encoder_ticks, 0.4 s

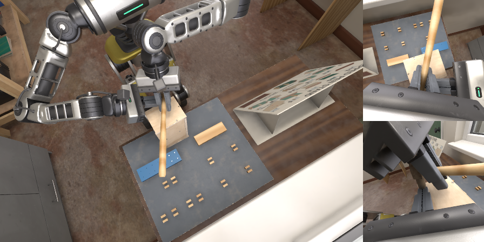R joints 41 58 -35 124 -77 50 -28, 406 -88 263, 25 88 -41, 96 -27 1, 1. L joints 102 4 -80 91 -99 89 53, 445 -95 293, 37 -19 -91, -55 -83 -5, 12. Torso joints 388. Base. Camera 686 -160 806, -32 15 -94, 56 83 -6
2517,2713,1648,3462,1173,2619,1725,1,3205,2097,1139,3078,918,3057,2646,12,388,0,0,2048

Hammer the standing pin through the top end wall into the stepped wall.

2518,2713,1645,3461,1170,2623,1727,0,3211,2095,1145,3073,925,3063,2642,0,388,0,0,2048
